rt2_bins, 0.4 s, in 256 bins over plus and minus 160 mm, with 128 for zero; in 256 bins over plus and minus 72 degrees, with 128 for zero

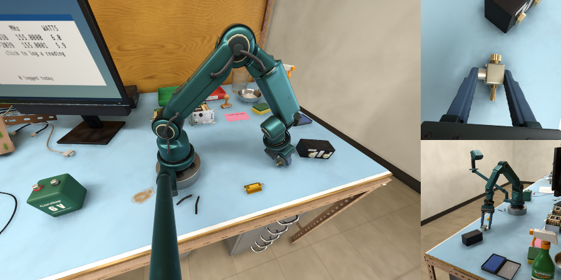R 368 -60 23, 55 15 -82, 26 -97 0, 39. Camera 22 -319 414, 20 72 -66, 96 -27 0

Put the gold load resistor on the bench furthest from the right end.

0 127 128 130 128 128 128 31
